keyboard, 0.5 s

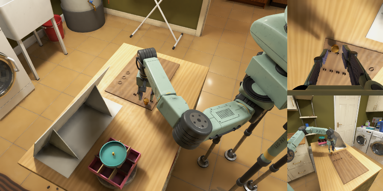R 17 787 666, 0 100 0, -98 0 22, 42. Base. Camera 861, 0 76 65, 100 0 0

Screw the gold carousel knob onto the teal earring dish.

> f22
